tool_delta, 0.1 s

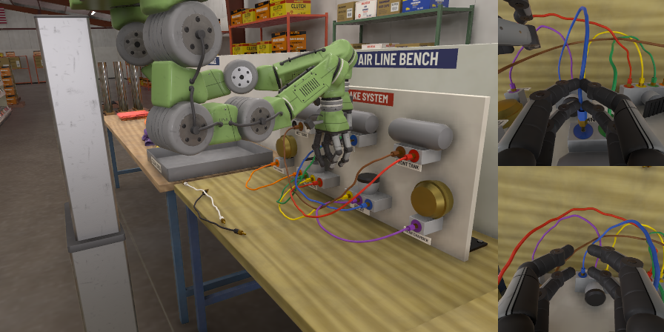R 222 303 1035, 3 100 1, -53 0 85, 18, tips 19 -17 147, 18 17 147, -18 17 147, -18 -17 147. L 261 268 1163, -5 100 -3, -38 0 93, 0, tips 19 4 147, 18 -7 148, -18 -7 149, -18 9 148. Base. Camera 1360, -1 28 96, 100 4 0

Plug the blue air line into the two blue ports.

R500500500500500500499t500499500i500500500m500501500r500500500 L495501500500500500500t500481489i500529483m500531482r500468482 B500500500
